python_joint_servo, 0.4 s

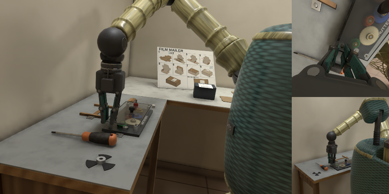R joints 136 28 50 125 -62 -59 -16, 562 -51 51, 0 -1 -100, -100 0 0, 15. Torso joints 449. Base. Camera 405 589 293, 7 -97 -25, -99 -9 9
arm.servo_j([2.365, 0.493, 0.868, 2.178, -1.076, -1.034, -0.280])
arm.gripper.move(0.015)
torso.move(0.449)
base.move(0.000, 0.000, 0.000)

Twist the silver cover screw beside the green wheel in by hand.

arm.servo_j([2.263, 0.574, 0.989, 2.206, -1.168, -1.136, -1.091])
